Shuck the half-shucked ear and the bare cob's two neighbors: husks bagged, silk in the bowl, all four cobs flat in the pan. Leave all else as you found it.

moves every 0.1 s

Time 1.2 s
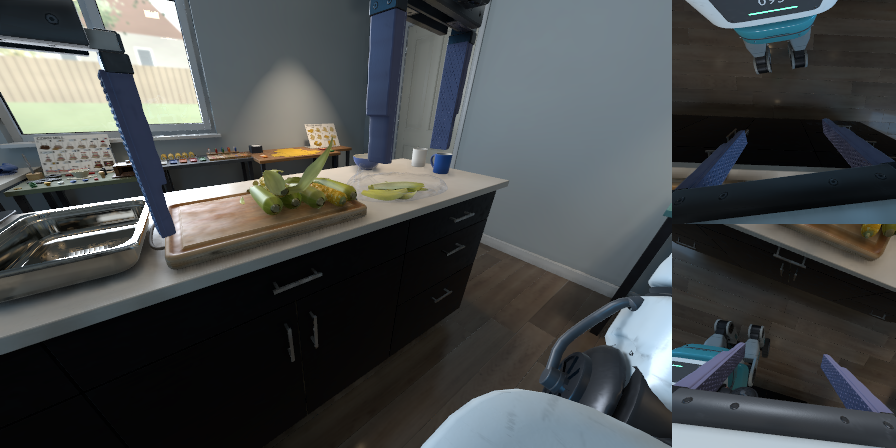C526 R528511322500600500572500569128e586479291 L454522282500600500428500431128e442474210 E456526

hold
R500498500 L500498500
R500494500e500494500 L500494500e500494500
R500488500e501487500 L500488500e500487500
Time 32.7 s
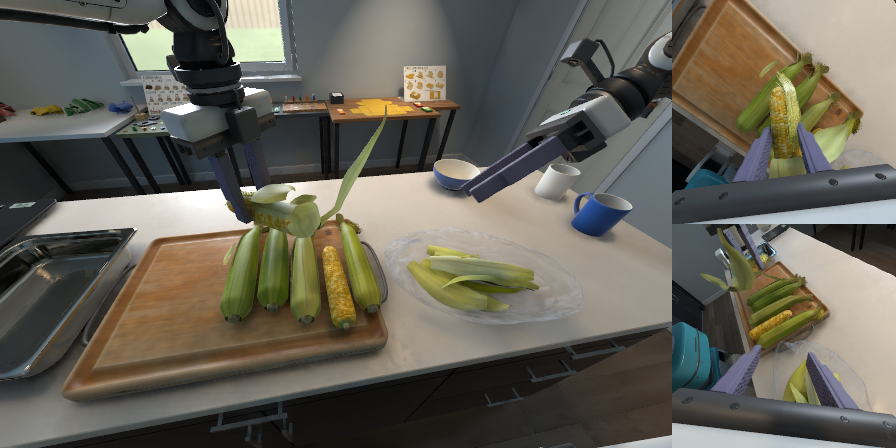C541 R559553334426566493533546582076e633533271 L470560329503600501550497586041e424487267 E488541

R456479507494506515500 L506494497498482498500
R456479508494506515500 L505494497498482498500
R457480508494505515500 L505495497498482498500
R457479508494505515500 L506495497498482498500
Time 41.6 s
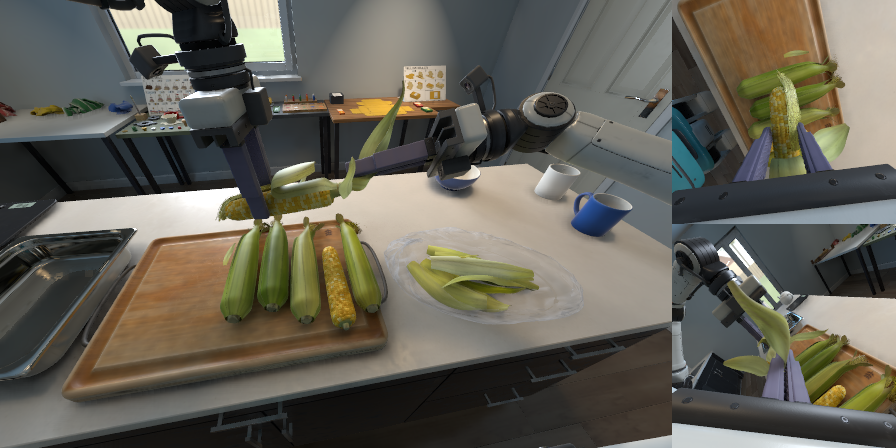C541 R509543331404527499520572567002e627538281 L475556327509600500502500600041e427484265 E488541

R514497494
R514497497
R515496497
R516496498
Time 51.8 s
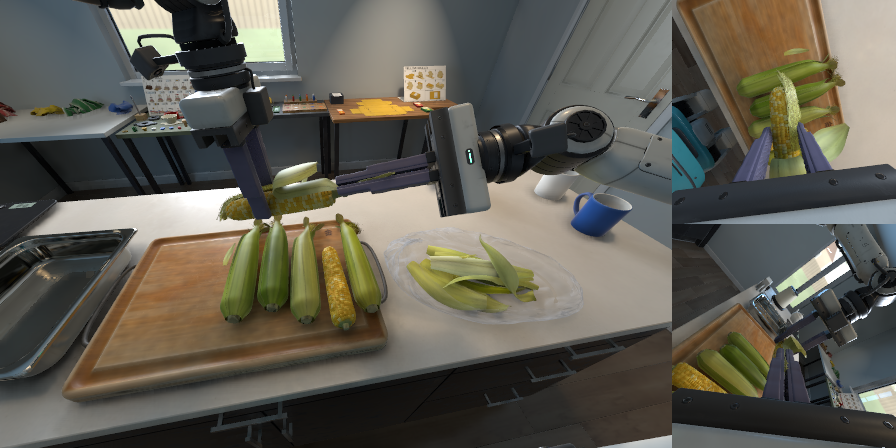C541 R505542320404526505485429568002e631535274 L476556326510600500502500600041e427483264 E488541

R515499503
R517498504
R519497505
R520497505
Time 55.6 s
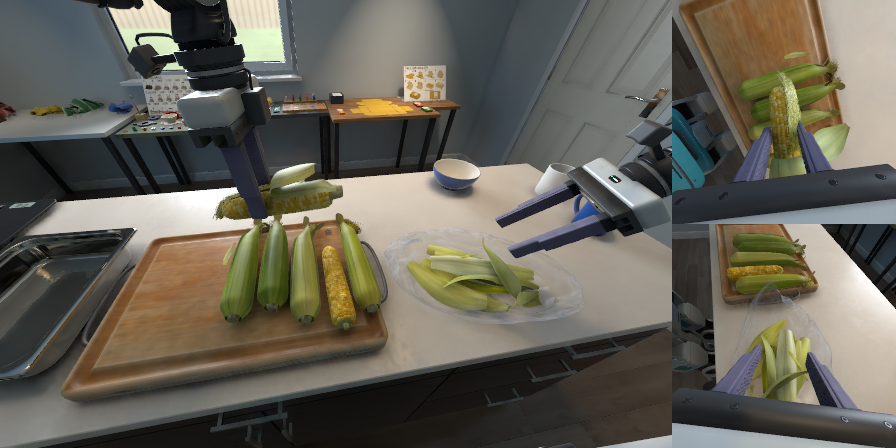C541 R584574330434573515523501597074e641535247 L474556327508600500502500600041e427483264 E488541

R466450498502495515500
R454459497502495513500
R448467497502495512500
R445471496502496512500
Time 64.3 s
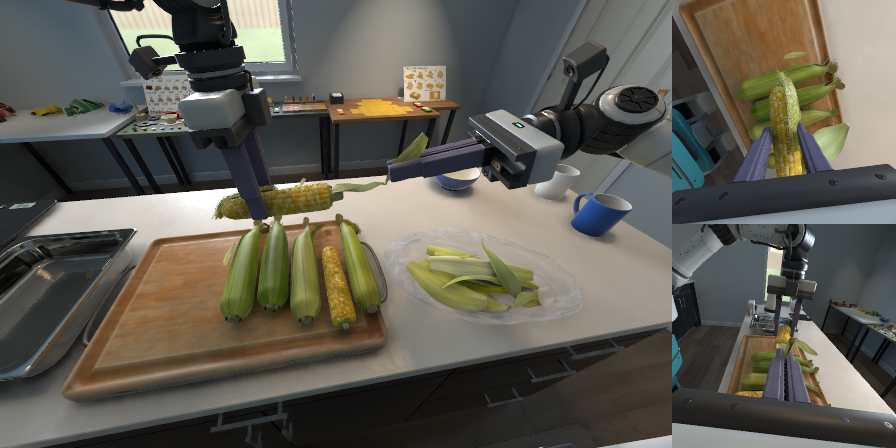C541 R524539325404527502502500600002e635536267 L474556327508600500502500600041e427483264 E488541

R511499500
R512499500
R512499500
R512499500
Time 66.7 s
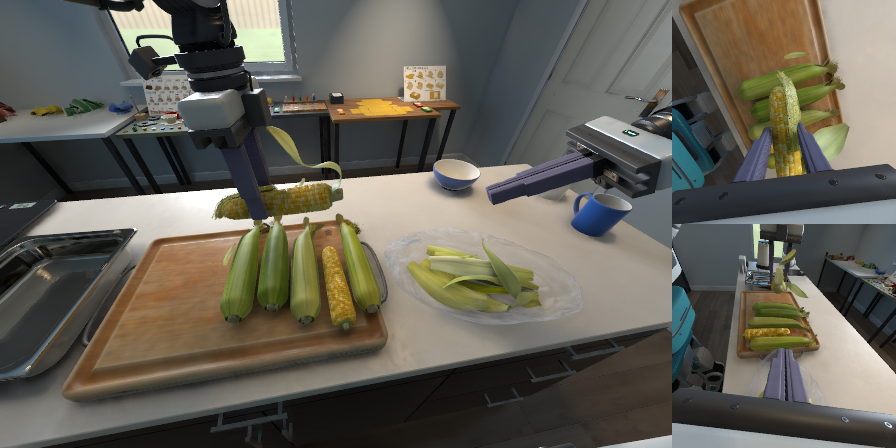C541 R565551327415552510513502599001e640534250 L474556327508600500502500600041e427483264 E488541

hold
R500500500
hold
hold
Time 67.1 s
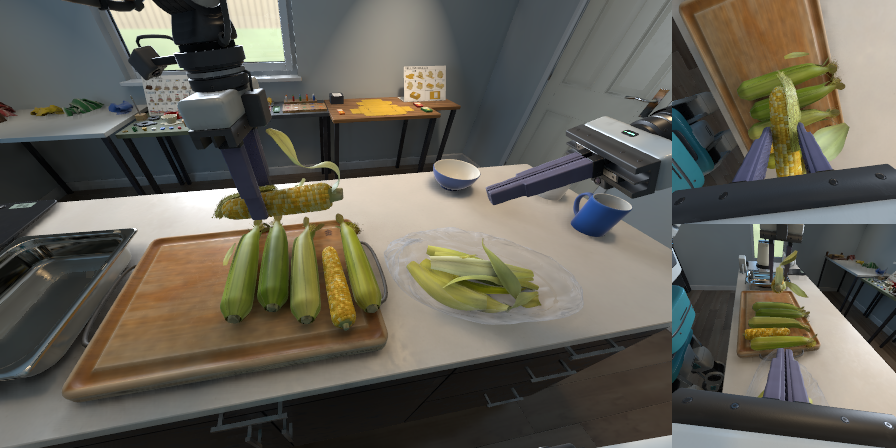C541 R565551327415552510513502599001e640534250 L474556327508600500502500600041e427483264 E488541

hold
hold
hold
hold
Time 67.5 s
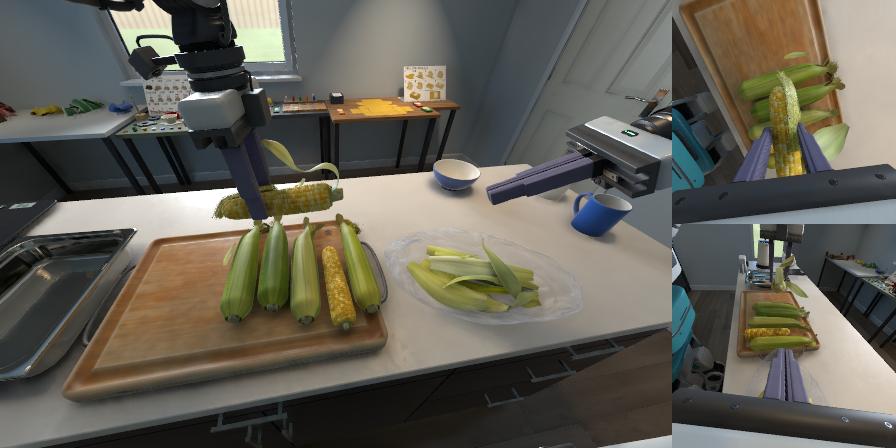C541 R565551327415552510513502599001e640534250 L474556327508600500502500600041e427483264 E488541

hold
R497499500500500501540
R480492499501499504540
R461484498501498507540
R452480499501497509540
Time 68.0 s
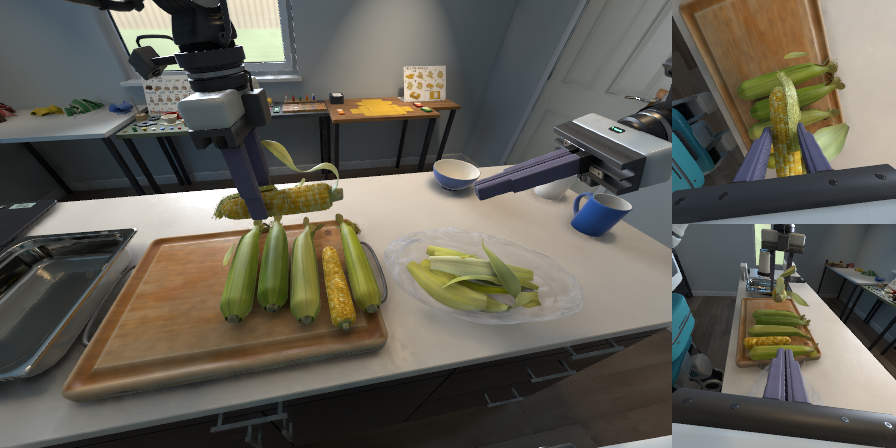C541 R556548327412547509511502599001e640534252 L474556327508600500502500600041e427483264 E488541

R451480499501497509540
R452480498502497509540
R452480498502497510540
R452481498501497510540
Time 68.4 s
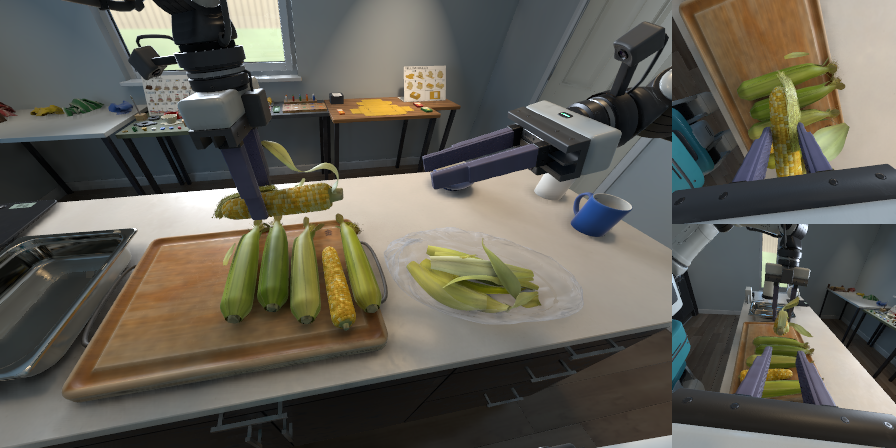C541 R535539326406534505506501600041e637536262 L474556327508600500502500600041e427483264 E488541

R453482499501498509540
R456488499501498507540
R459495499501499504519e488502525
R462502501501500502500e488501522
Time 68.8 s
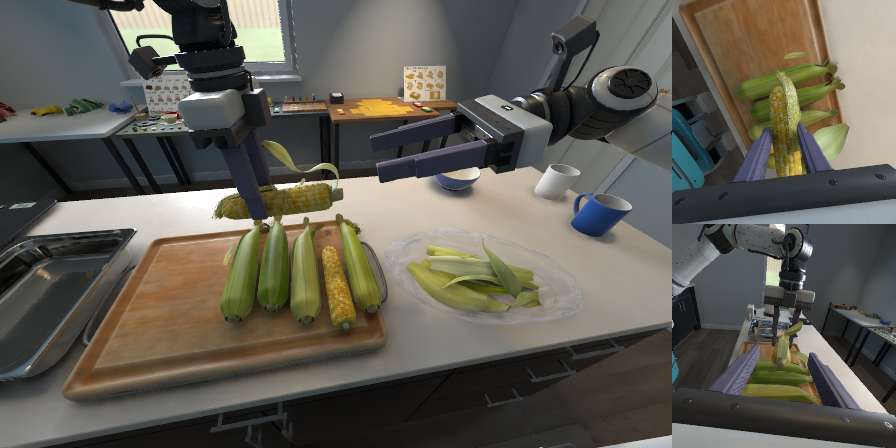C541 R515534326403525502502500600081e632538273 L474556327508600500502500600041e427483264 E488541

R465505501e488500521
R467508501500500501500
R467508501
R466509501
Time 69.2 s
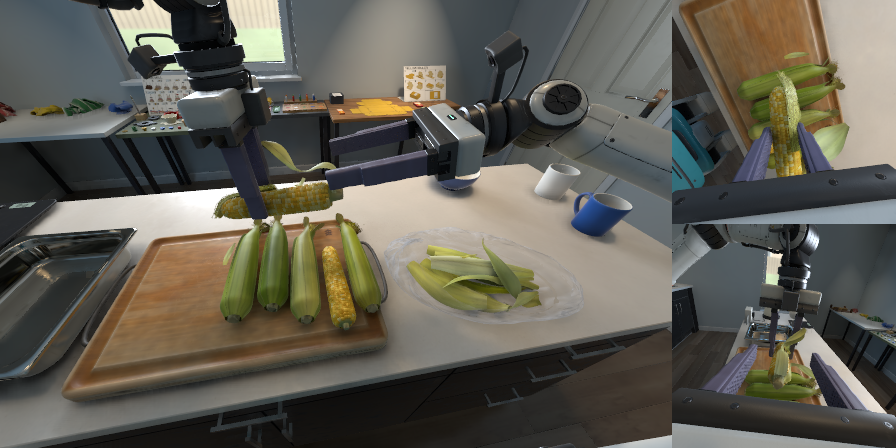C541 R499536326403524502502500600089e625538283 L474556327508600500502500600041e427483264 E488541

R468508500
R481504500
hold
R501500500
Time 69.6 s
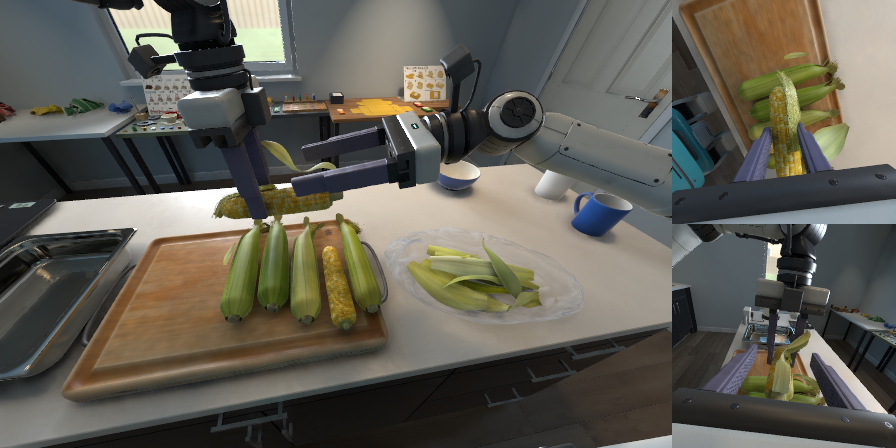C541 R491539326403524502502500600089e620538289 L474556327508600500502500600041e427483264 E488541

R501500500500500500460
R500500500500500500460
R500500500500500500460
hold
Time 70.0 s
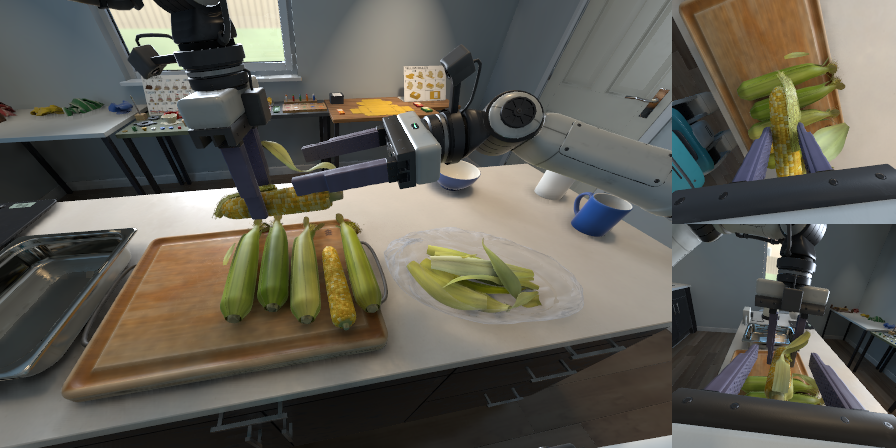C541 R491539326403524502502500600075e620539289 L474556327508600500502500600041e427483264 E488541

R500500500500500500460
R500500500500500500460
R500500500500500500460
R500500500500500500460
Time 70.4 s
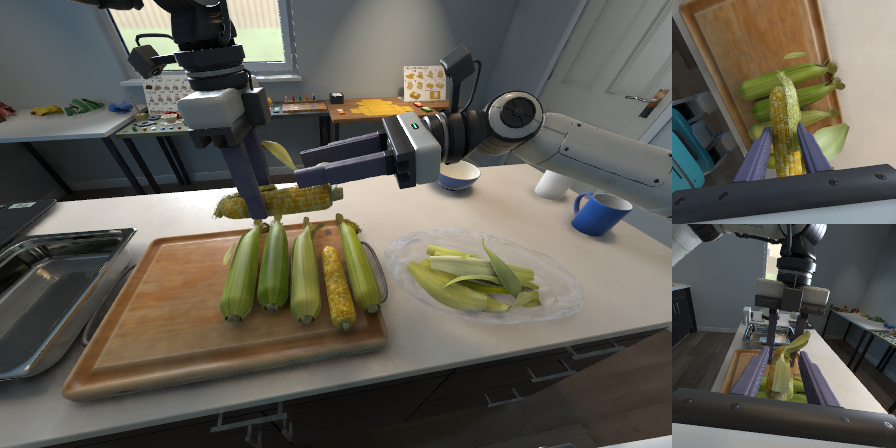C541 R491539326403524502502500600046e620539289 L474556327508600500502500600041e427483264 E488541

R500500500500500500460
R500500500500500500465
hold
hold
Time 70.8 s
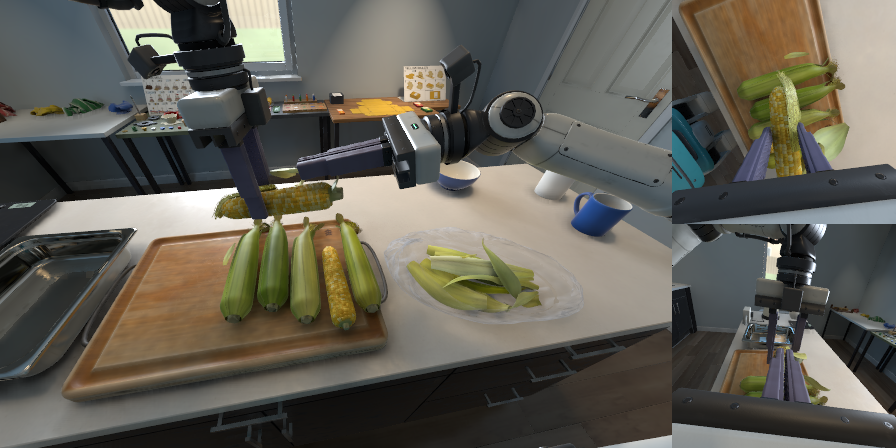C541 R491539326403524502502500600003e620539289 L474556327508600500501500600041e427483264 E488541

hold
hold
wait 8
R510500500
R520501500
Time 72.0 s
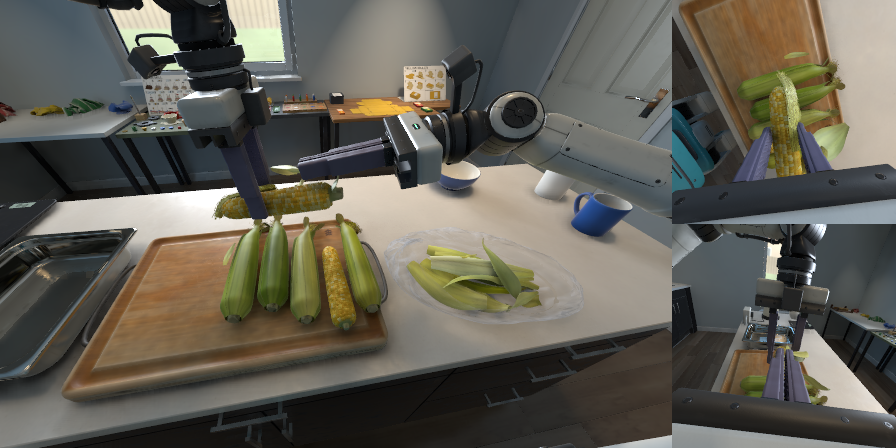C541 R492539326403524502502500600002e622539288 L474556327508600500501500600041e427483264 E488541

R524501499
R523500499
R524499500
R525499500
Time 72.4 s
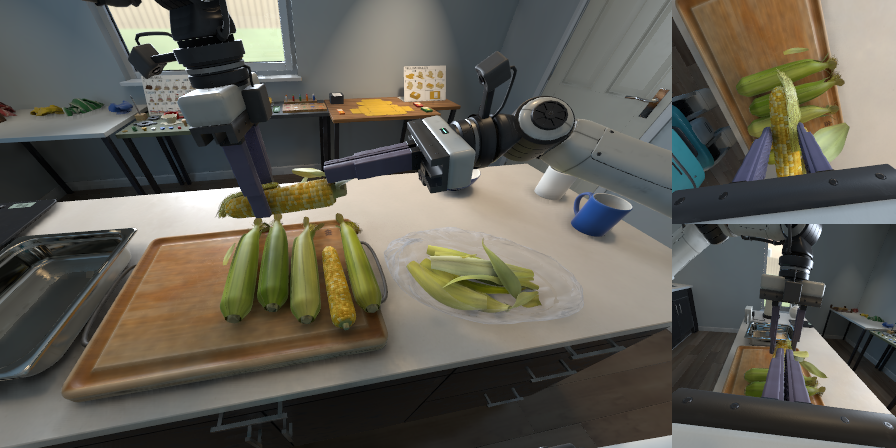C541 R501540326403523502502500600002e627540281 L476555327511599500502500600041e427483264 E488541

R523498501e512494484
R518499500e508493488
R516498502e507498489
R516499500
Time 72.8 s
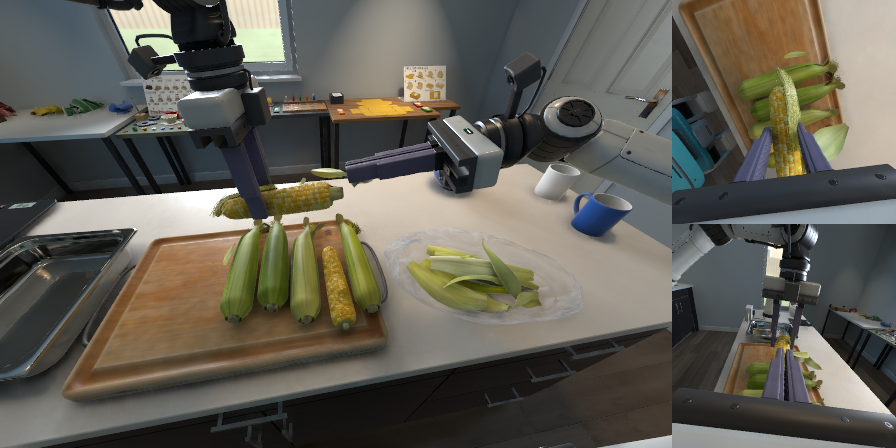C541 R509540326403523503503500600002e630539276 L474557327508600500502500600041e427483264 E488541

R512501499
R511501499
R510501500
R511500500
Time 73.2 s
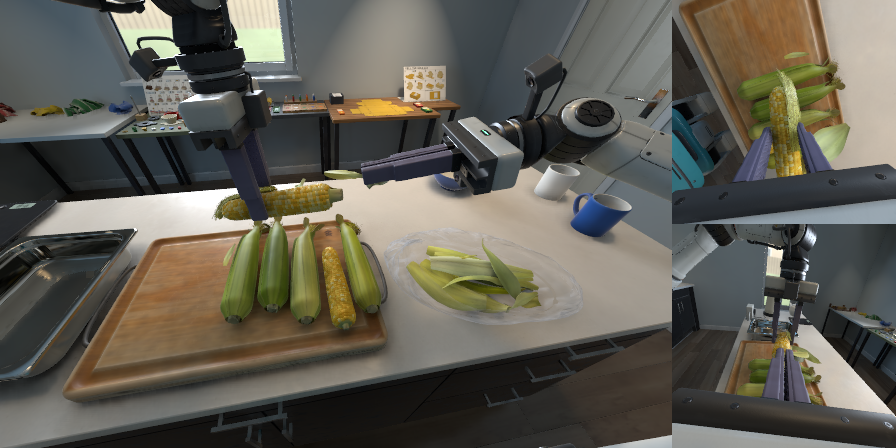C541 R514540326403524502502500600002e632539273 L474557327508600500502500600041e427483264 E488541

R511500500
R511501499
R511501499
R511501500
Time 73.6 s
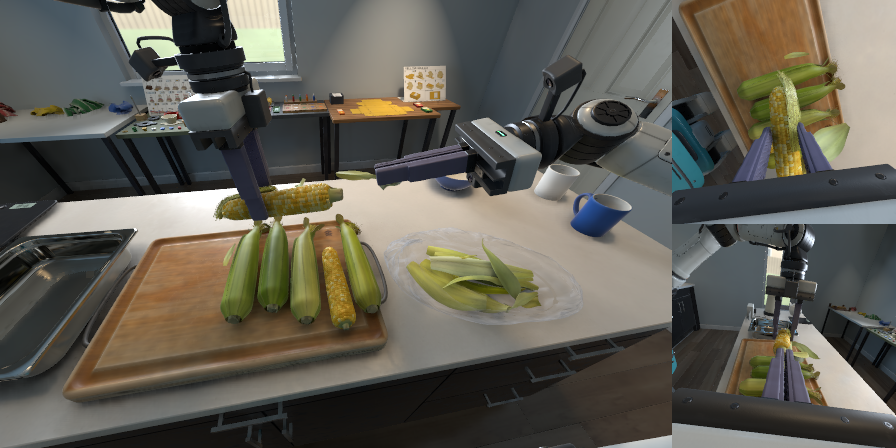C541 R519541326403524502502500600002e634539269 L474557327508600500502500600041e427483264 E488541

R511500500
R511500499
R511501499
R511501500
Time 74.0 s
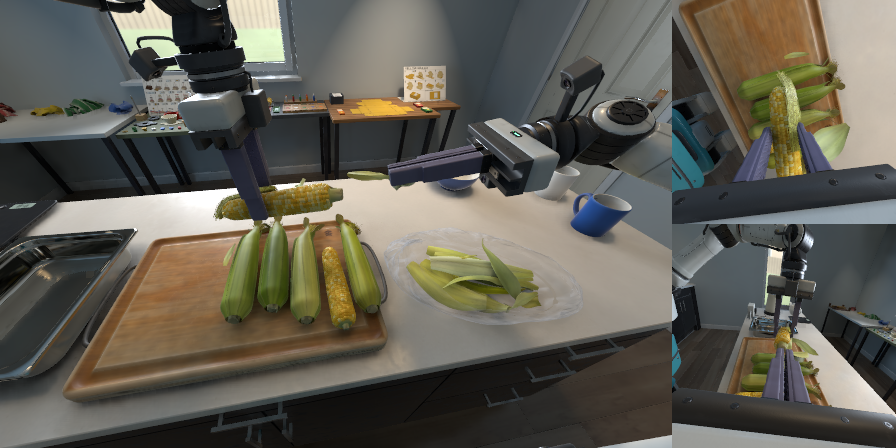C541 R524541325403524502502500600002e636538266 L474557327508600500502500600041e427483264 E488541

R511501500
R510500500
R507500499
hold
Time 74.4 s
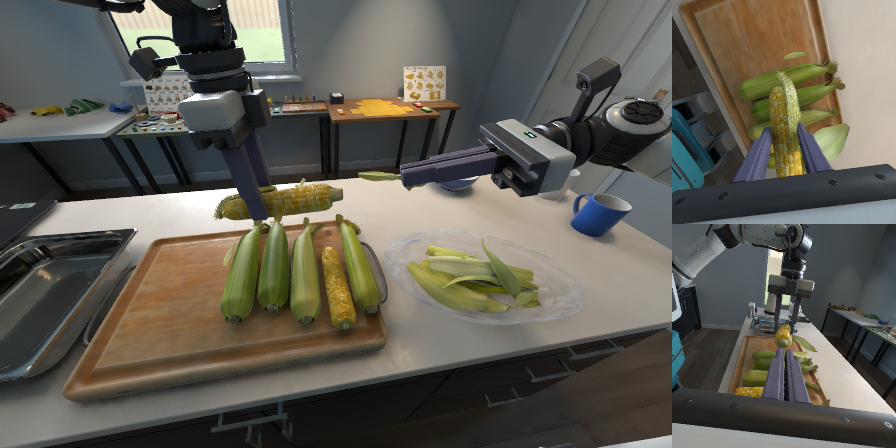C541 R528541325403524502502500600002e637538263 L474557327508600500502500600041e427483264 E488541

hold
R499500500
hold
hold
R523509502499503493500
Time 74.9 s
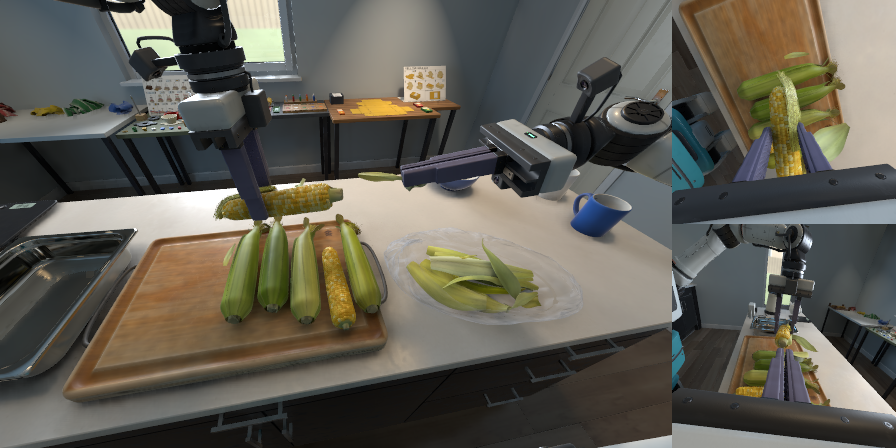C541 R528541325403524502502500600002e637537263 L474557327508600500502500600041e427483264 E488541

R546518504498505487500
R556520503498505485500
R556521503497504485500
R555521504497504485500
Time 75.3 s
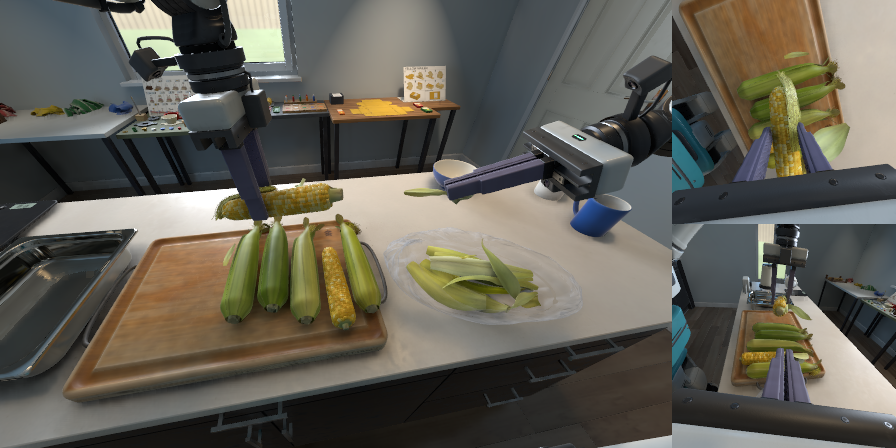C541 R550549327410543508510502599002e640534253 L474557327508600500502500600041e427483265 E488541

R555521503498505485500
R555522503498505484500e503498488
R571529504497507480500e503499486
R500500500500500500500 L500500500
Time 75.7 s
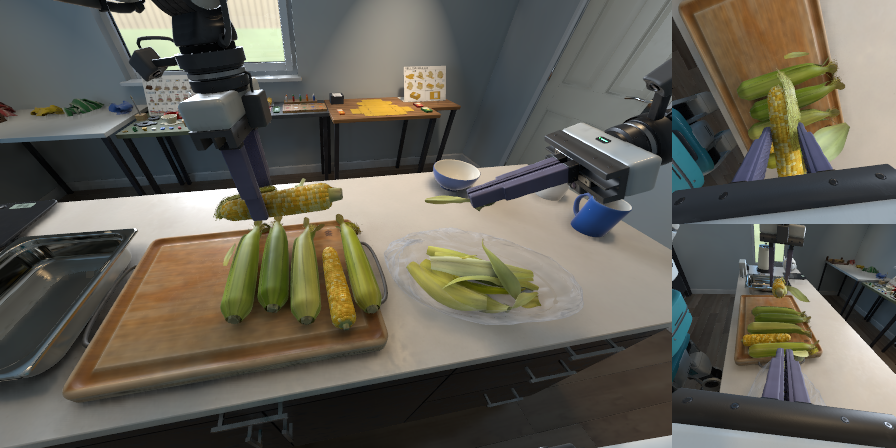C541 R558553327414550509512502599002e640533251 L474557327508600500502500600041e427483264 E488541

hold
L500500500500500500460
hold
hold
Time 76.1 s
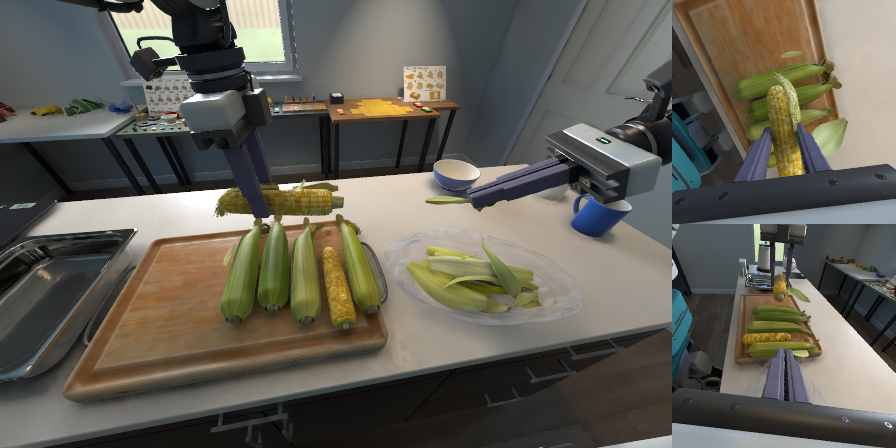C541 R559553328414550509512502599002e640534251 L475557327509600501502499600040e427483264 E488541

L499500496
hold
hold
R500500500 L500500500500500500500
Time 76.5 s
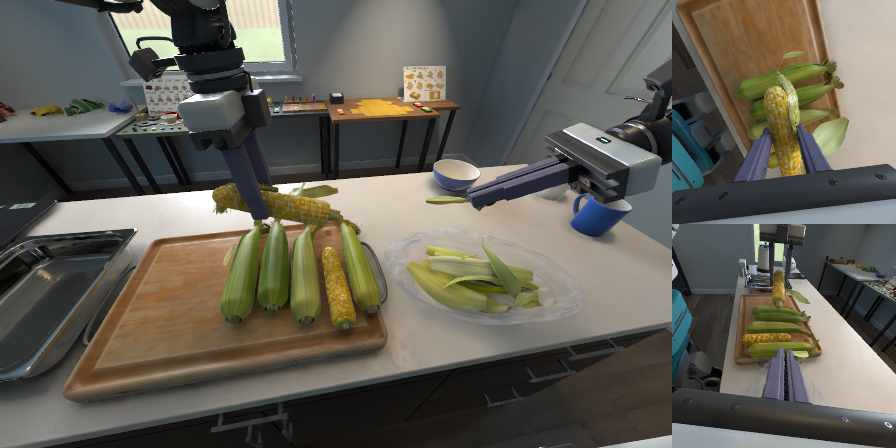C541 R558553328414550509512502599002e640534251 L475557327509600501502498600040e426483264 E488541

hold
hold
hold
hold
